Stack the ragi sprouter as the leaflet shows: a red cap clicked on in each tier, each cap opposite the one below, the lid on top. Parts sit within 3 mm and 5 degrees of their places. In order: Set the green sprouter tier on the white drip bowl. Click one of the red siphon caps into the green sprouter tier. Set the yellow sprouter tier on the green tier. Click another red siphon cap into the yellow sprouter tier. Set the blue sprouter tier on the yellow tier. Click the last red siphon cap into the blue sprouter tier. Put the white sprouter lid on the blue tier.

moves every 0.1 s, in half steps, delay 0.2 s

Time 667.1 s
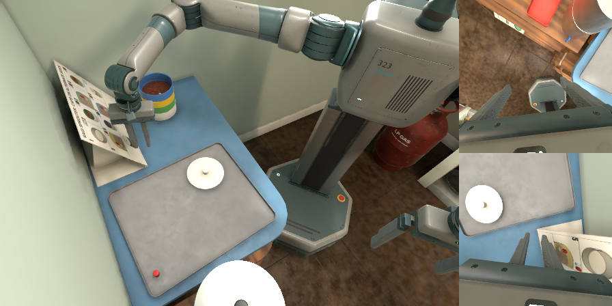C554 R434693386502600492401500484031e472611466 L605651288500600500408500539128e690590281

R536522352493520500500e482484369
R534520351493520500500e488490366
R535520354493520500500e497494364
R535522354493520500500
R535520354495520501500
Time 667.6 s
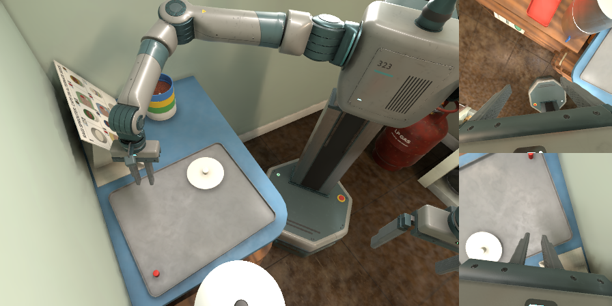C554 R441699352500599488400500500031e467607438 L605651288500600500408500539128e690590281

R535520354495520501500
R535522354494520503500
R535522354494520503500e539522363
R533526361494518503500e547526365
R531530372494516503500e553530371
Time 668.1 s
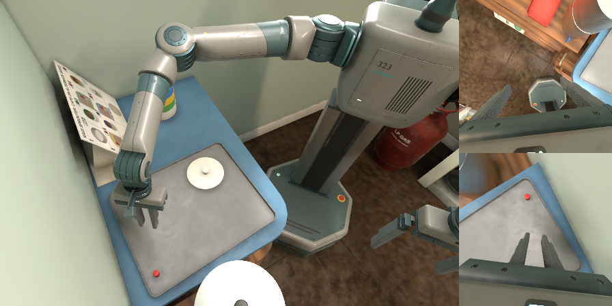C554 R449704319498599484401500515031e470609408 L605651288500600500408500539128e690590282

R526530401495514501500
R517524431496510502500
R509514466
hold
hold
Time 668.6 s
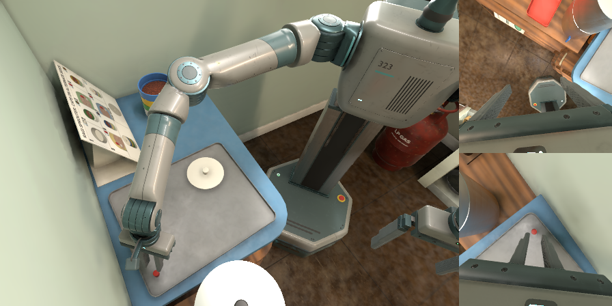C554 R455711294495598482404500527031e480615383 L605651287500600500408500539128e690590281

hold
hold
R502510501
R502526501
R502542501
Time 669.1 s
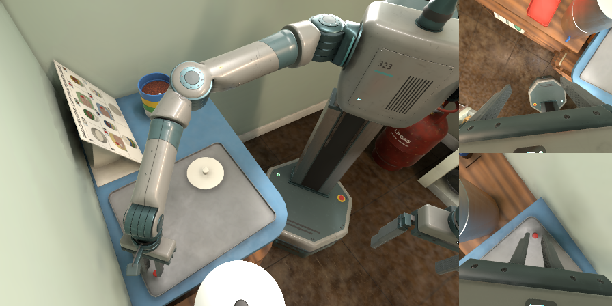C554 R455712291494598481404500528031e481616381 L605651288500600500408500539128e690590282

R502548501
R503542502
R503528502
R501514503
hold
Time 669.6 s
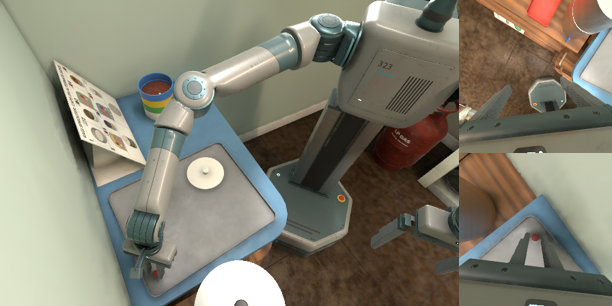C554 R455721291494598481404500528031e483622379 L605651288500600500408500539128e690590282

R503500502
hold
R503498502500500500469
hold
hold
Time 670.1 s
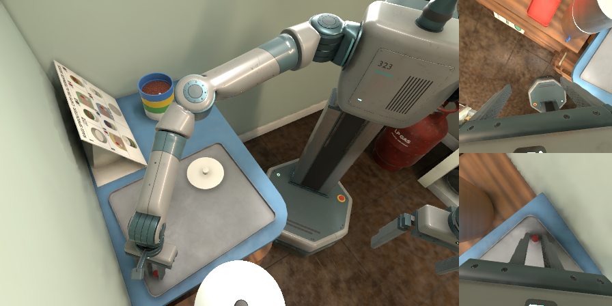C554 R455723291494598481404500528031e483623379 L605651288500600500408500539128e690590281

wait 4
R503482506
R502464513
R499446537500498500500e475462539
R496438565500494500500e461452566
R492442600500490500500e451448599
